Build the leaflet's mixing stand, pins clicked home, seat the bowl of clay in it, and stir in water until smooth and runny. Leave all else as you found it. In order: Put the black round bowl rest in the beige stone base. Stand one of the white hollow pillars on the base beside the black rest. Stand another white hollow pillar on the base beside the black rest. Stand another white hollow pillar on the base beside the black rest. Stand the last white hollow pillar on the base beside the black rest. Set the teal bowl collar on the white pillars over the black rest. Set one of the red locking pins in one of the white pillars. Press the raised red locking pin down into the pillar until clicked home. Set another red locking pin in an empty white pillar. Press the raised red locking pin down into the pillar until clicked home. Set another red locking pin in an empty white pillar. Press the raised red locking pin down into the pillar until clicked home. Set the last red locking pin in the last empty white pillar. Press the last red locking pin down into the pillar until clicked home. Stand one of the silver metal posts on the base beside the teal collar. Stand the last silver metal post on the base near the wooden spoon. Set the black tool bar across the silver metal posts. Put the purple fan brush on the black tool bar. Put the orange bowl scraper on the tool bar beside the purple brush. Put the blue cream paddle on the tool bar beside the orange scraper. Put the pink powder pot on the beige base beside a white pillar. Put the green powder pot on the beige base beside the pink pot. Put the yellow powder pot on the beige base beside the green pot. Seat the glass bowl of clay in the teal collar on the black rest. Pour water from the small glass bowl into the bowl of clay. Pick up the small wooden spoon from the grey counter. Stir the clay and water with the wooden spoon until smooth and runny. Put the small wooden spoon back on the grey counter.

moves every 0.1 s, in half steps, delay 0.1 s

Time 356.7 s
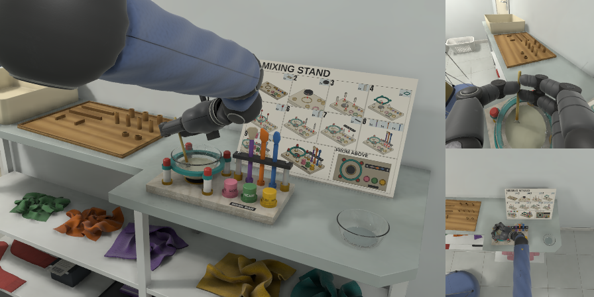C524 R478596500446547570579500561000t500488659i515509660m485509660e463513348

R532496516
R521496530
R505496535
R490498536
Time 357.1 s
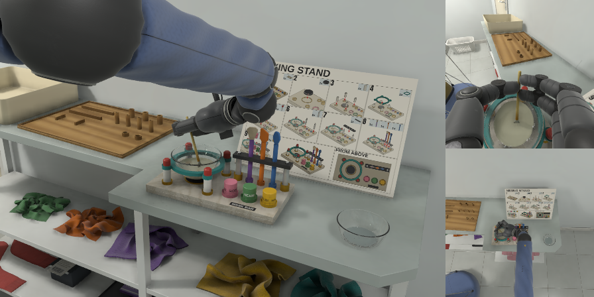C524 R483596504446547570579500561000t500488659i515509660m485509660e465513353

R477498526
R467496513
R466496498
R470496488
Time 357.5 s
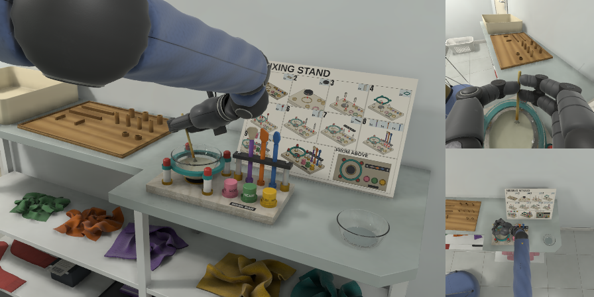C524 R478596508446547570579500561000t500488659i515509660m485509660e466515354

R479496479
R490496474
R502496475
R513498481
